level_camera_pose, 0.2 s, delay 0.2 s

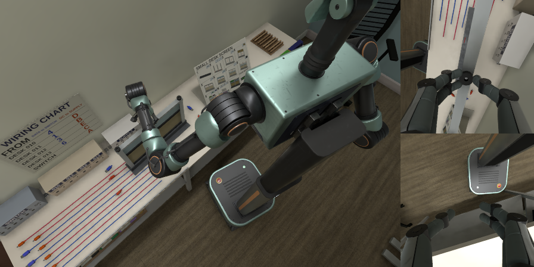R 485 1137 609, -1 100 -6, -89 -4 -46, 45, tips 0 -31 145, 12 30 146, -12 30 146. L -253 977 544, 2 100 -2, -83 3 56, 17, tips 0 18 145, 12 -17 146, -12 -17 146. Base. Camera 1271, 0 90 44, 100 0 0
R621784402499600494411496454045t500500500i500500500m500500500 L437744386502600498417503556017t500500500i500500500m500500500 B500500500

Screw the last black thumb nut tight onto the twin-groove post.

L437744386501600498449503586020t500502500i500499499m500498500
